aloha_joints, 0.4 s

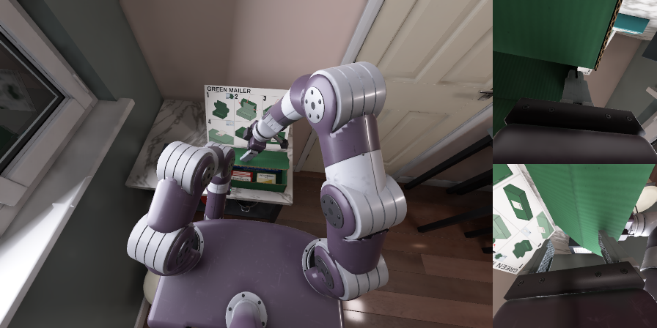R joints -24 30 11 107 -125 -24 62, 441 60 1034, 13 42 -90, -99 0 -14, 85. L joints -15 60 68 82 19 -116 10, 418 159 905, 100 3 -4, -3 100 -2, 2. Torso joints 789. Base. Camera 9 9 1649, 50 6 -86, 12 -99 0
[-0.267, 1.043, 1.180, 1.432, 0.327, -2.018, 0.178, 0.02, -0.416, 0.528, 0.187, 1.871, -2.173, -0.411, 1.084, 0.90, 0.789, 0.000, 0.000, 0.000]

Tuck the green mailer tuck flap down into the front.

[-0.268, 1.035, 1.176, 1.439, 0.322, -2.010, 0.178, 0.00, -0.413, 0.604, 0.270, 1.821, -2.022, -0.398, 0.928, 0.75, 0.789, 0.000, 0.000, 0.000]
